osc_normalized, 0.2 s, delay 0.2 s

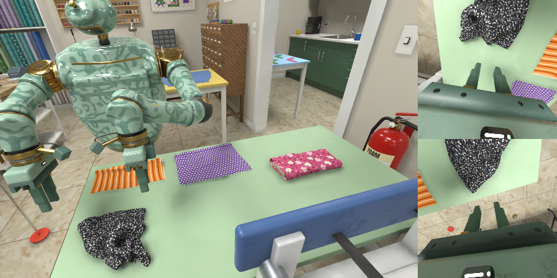R 570 -140 956, 14 0 -99, 99 -2 14, 30. L 572 94 955, 14 0 -99, -99 1 -14, 30. Base. Camera 1028 181 1338, -84 18 -51, 24 97 -5

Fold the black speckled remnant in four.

[-0.038, 0.071, -0.022, 0.021, -0.011, -0.195, 0.09, 0.076, 0.012, -0.004, 0.036, -0.031, -0.208, 0.09, 0.000, 0.000, 0.000]
